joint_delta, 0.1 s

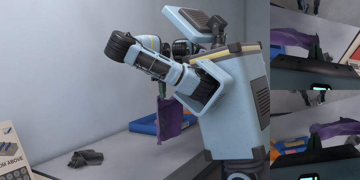R joints 122 19 -80 125 -65 93 -73, 258 -36 316, -1 0 -100, -2 100 0, 2. L joints 140 41 -97 137 -58 82 -89, 258 141 315, -1 -1 -100, 0 100 -1, 3. Torso joints 495. Base. Camera -459 1270 534, 61 -78 -14, -79 -61 -5

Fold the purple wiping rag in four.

R497500497501495498500498 L497500498503495497502502 B500500500
